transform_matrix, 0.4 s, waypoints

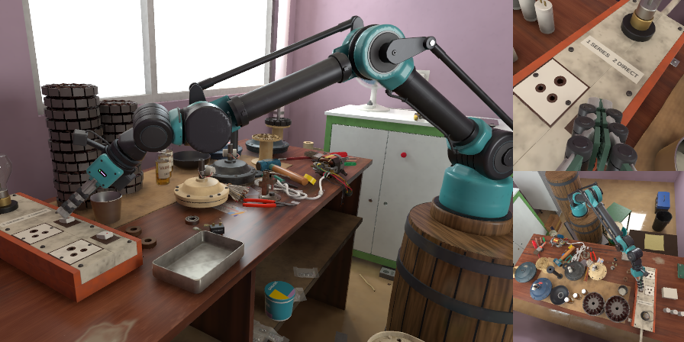R 1231 -43 844, 70 -19 -69, -26 -97 0, 0. Camera 1030 716 1152, -24 -92 -30, -97 24 4
matrix: 0.666 -0.261 0.699 1.231 -0.178 -0.965 -0.190 -0.043 0.725 0.002 -0.689 0.844; gripper: 0.000

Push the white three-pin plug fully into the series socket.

matrix: 0.681 -0.384 0.623 1.192 -0.286 -0.923 -0.257 -0.061 0.674 -0.003 -0.739 0.899; gripper: 0.010
